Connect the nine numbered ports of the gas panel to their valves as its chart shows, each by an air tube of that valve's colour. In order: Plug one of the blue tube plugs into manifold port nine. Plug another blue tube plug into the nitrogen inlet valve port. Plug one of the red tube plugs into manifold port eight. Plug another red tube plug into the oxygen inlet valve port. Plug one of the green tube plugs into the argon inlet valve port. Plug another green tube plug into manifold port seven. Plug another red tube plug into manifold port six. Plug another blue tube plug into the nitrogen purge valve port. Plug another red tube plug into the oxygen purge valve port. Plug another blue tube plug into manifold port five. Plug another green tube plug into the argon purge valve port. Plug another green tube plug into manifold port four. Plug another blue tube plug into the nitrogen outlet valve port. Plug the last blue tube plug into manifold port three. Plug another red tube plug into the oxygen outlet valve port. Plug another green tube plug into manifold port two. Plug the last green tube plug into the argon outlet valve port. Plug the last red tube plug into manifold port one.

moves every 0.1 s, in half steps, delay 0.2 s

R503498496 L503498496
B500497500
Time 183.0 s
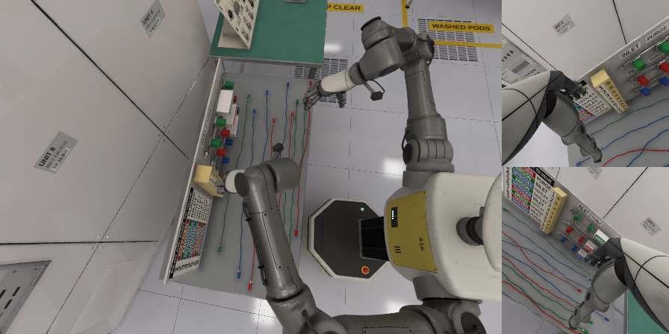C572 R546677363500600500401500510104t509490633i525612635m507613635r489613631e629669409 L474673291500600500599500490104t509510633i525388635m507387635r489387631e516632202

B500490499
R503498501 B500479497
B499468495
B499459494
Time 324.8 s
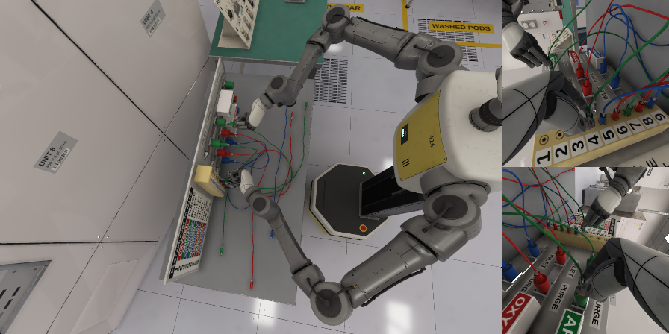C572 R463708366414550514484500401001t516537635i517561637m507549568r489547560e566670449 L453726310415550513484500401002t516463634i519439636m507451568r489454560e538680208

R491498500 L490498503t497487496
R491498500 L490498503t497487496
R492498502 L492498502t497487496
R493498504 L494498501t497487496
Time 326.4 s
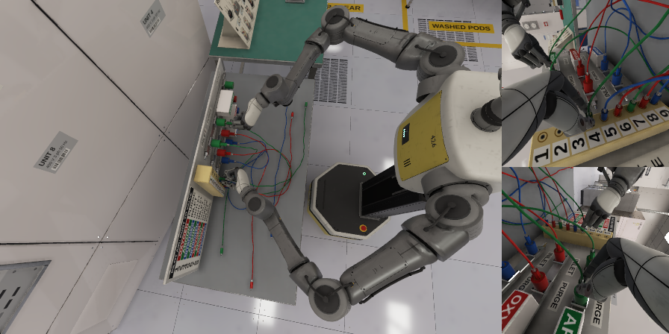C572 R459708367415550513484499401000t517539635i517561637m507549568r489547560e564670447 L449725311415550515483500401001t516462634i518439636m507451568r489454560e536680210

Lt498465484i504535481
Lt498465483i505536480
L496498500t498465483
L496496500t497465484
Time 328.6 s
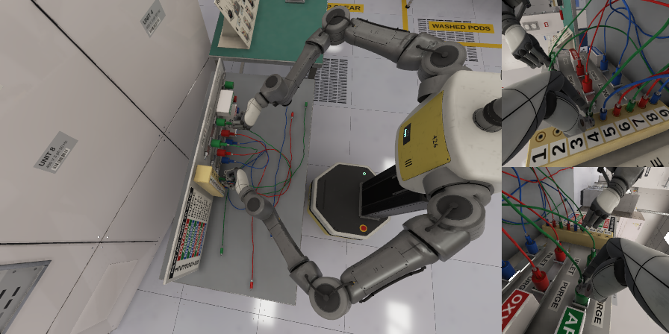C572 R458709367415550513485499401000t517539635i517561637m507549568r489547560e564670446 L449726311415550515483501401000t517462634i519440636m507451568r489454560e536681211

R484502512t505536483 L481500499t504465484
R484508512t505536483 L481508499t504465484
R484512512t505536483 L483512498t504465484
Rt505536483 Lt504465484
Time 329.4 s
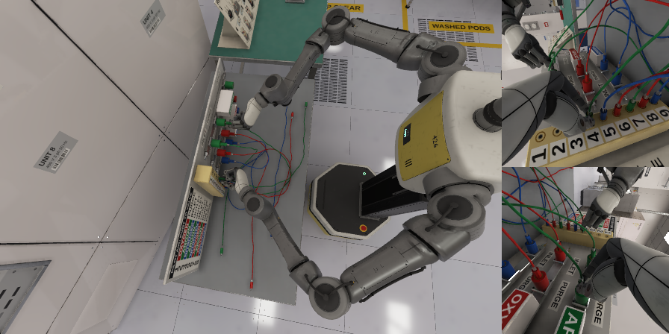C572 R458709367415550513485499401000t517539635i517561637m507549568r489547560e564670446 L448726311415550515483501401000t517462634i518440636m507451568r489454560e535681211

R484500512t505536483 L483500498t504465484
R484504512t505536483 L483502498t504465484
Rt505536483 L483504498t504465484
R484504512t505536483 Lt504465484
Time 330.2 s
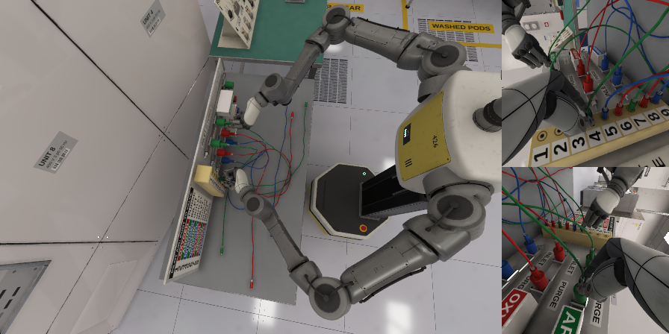C572 R458708367415551513485499401000t517539635i517561637m507549568r489547560e564669446 L448725311415550515483501401000t517462634i518440636m507451568r489454560e535680211

R482510512t505536483 L481510499t504465484
R480512513t505536483 L480512497t504465484
R480510513t505536483 Lt504465484
R480504513t505536483 L480502497t504465484
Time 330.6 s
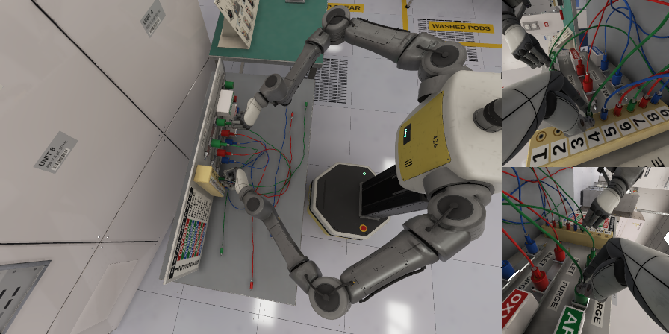C572 R458709367415550513485499401000t517539635i517561637m507549568r489547560e564670446 L448726311415550515483501401000t517462634i518440636m507451568r489454560e535680211

R480496513t505536483 L478496498t504465484
R480492513t505536483 L478492498t504465484
Rt505536483 Lt504465484
R484502512t505536483 L485502497t504465484
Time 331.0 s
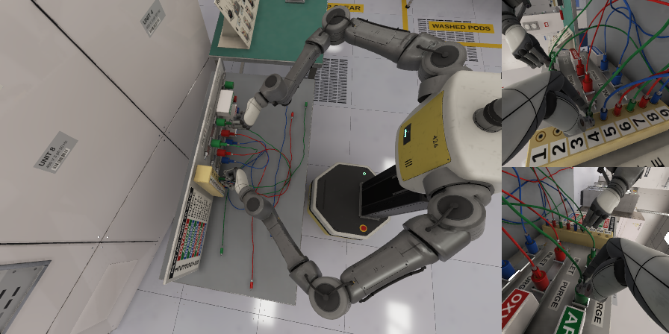C572 R458708367415550513485499401000t517539635i517561637m507549568r489547560e564670446 L448725311415550515483501401000t517462634i518440636m507451568r489454560e535680211

R486508512t505536483 L486506496t504465484
R486512512t505536483 L486510496t504465484
Rt505536483 L486510496t504465484
R486508512t505536483 L485506497t504465484
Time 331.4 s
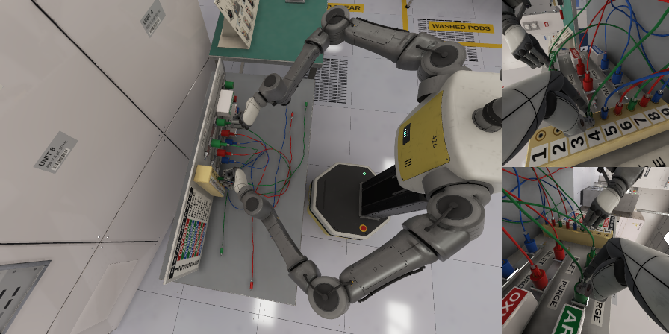C572 R457708367414550513485499401000t517540635i517562637m507549568r489547560e564669446 L447726311415550515483501401000t517462634i518440636m507451568r489454560e535680212

R486500512t505536483 L485500497t504465484
R486496512t505536483 L486496496t504465484
Rt505536483 L486496496t504465484
R486500512t505536483 Lt504465484
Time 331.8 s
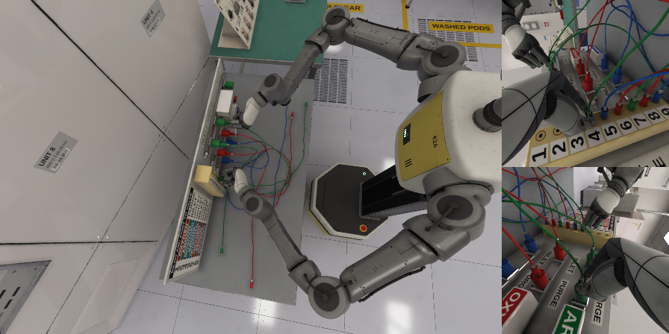C572 R457708367415550513485499401000t517540635i517562637m507549568r489547560e563669446 L447726311415550515483501401000t517462634i518440636m507451568r489454560e535680212

R486502512t505536483 L486500496t504465484
R486504512t505536483 L486502496t504466484
Rt505536483 Lt504466484
Rt505536483 Lt504466484
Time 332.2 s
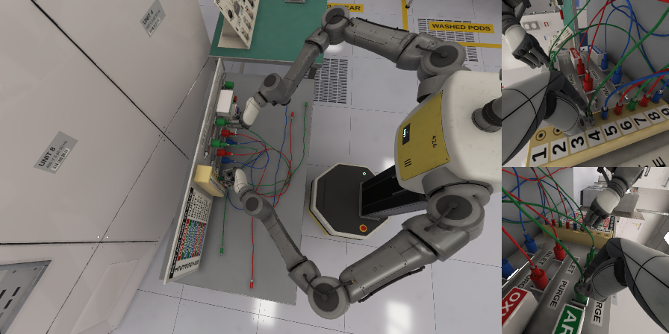C572 R457708367415551513485499401000t517540635i517562637m507549568r489547560e564669446 L447725311415550515483501401000t517462634i518440636m507451568r489454560e535680212

Rt505536483 Lt504466484
Rt505536483 Lt504466484
R490504510t505536483 L489502497t504466484
R496502509t505536483e497494499 L494502497t504466484
R501502506t505536483 L501502497t504465484
R505502504t505536483 L505500497t504465484
R507502505t505536483 L505500497t504465484
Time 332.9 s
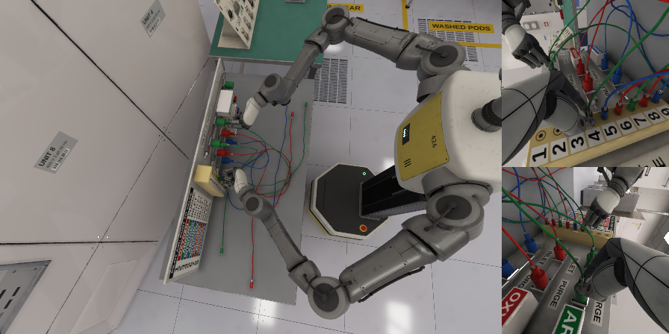C572 R457708367415550513485499401000t517540635i517562637m507549568r489547560e564669446 L448726311415550515483501401000t517462634i518440636m507451568r489454560e535680211

Rt505536483 L505500497t504465484
Rt505536482 Lt504465484
R505500504t505536482 Lt504465484
Rt505536482 Lt504465484
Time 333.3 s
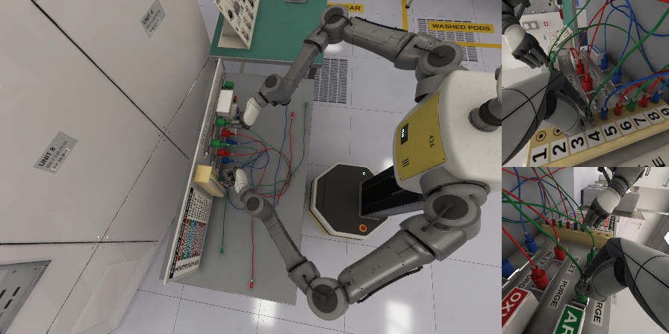C572 R457709367414550513484499401000t517539635i517561637m507549568r489547560e564669447 L448726311414550515483500401000t517462634i518440636m507451568r489454560e536680211

R504498500500500500500t505536483 L503496501500500500500t504465484
Rt505536483 Lt504465484
Rt505536482 Lt504465484
Rt505537482 L504498500t504465484
R503498501t505537482 L503496501t504465484
Rt505536482 Lt504465484
Rt505537482 Lt504465484
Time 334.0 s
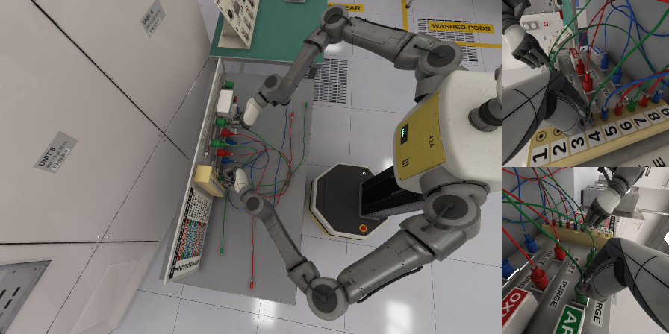C572 R457709367414550513484499401000t517539635i517561637m507549568r489547560e564668447 L448725311414550515483500401000t516462634i518440636m507451568r489454560e536680210

Rt505537482 Lt504465484
Rt503528488i506470486 L504498500t503473489i505528487
R505498504t501510497i502489497 L503500498t501490498i501510497
R506500506t500499500i500501500 Lt500501500i501500500
L503500498i501500500
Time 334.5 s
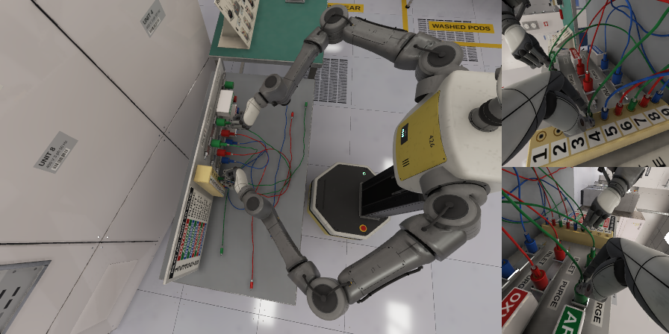C572 R457709367414550513484499401000t517539635i517562637m507549568r489547560e564668447 L448725311414550515483500401001t516462634i517440636m507451568r489454560e536680211

Rt500499500i500499499 Lt500501499i500500499
Rt500499500i500499499
Rt500497500i500500499 Lt500503500i500499499
Rt499494500i499504499m500499503r500499503 Lt499505500i499493499m500501503r500501503
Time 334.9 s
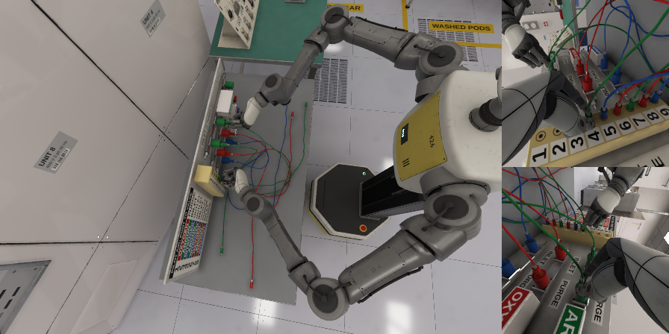C572 R458709368414550513484499401003t516538635i517565637m507549568r489547560e564669447 L448726311414550515483500401004t516464634i518437637m507451568r489454560e536680210

Rt499493500i500507498m500498505r500499505 Lt499506500i499491498m500501505r500502506
Rm500499508r500499506 Lt500503500i499494499m500501508r500503507
Rt500499500i500502500m500500505r500499506 Lt500500501i499499500m500500505r500501506
Ri499499500m500500503r500498505 Lt500499500m500499504r500500505
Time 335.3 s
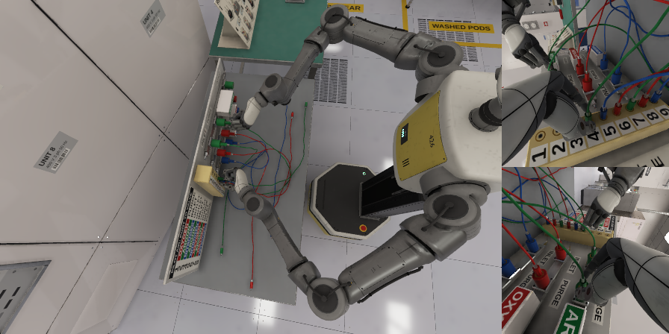C572 R458709368415550513484499401011t515531635i517570635m507547572r489546564e564669447 L448726311414550515483500401013t515470634i517430635m507452572r489456565e536680210

Ri500497500m500500502r500498504 Lm500500502r500500503
Ri500498500m500500502 Lm500500502
Rm500500502 Lm500500502r500500501
Rm500500502 Lm500500502
R504496500m499500502 L504496500m500500502
